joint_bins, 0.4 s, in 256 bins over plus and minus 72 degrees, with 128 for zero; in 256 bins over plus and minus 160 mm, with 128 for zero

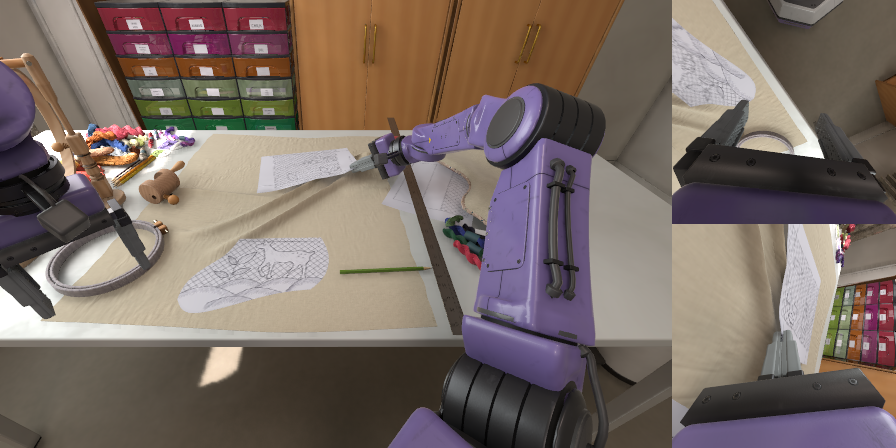R joints 154 43 -31 76 67 -52 4, 582 -610 791, 82 20 -53, 52 8 85, 2. L joints 148 -6 44 68 14 -103 75, 493 -24 899, 0 0 -100, 0 100 0, 94. Torso joints 462. Camera 111 -61 1189, 54 -55 -64, -71 -71 0

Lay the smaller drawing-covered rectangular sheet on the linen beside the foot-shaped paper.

135 125 124 135 128 130 126 0 128 128 128 128 128 128 128 255 128
